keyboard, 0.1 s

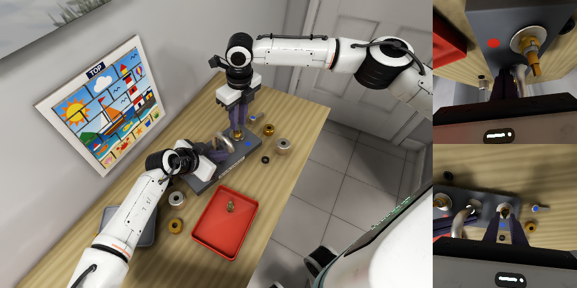R 34 572 496, 0 100 0, 76 0 66, 25. L -18 615 405, 49 69 53, -72 -1 69, 2. Base. Camera 660, -5 81 59, 100 6 0

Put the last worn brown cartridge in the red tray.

R> x25 L> z4
